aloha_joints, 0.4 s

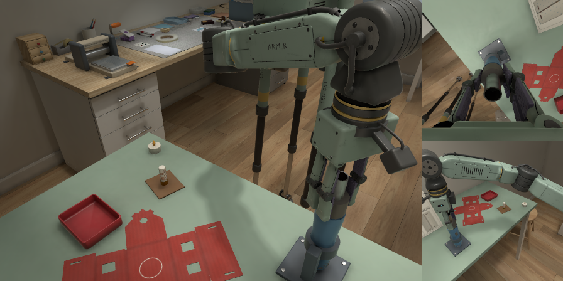R joints -19 106 -78 63 100 -108 -166, 607 479 176, 0 0 -100, 95 -33 0, 41. Torso joints 600. Base. Camera 951 633 516, -49 -66 -57, -79 61 -3
[-0.323, 1.855, -1.363, 1.099, 1.740, -1.877, -2.902, 0.34, 0.600, 0.000, 0.000, 0.000]

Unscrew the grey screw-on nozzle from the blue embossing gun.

[-0.328, 1.858, -1.361, 1.089, 1.739, -1.881, -2.910, 0.45, 0.601, 0.000, 0.000, 0.000]
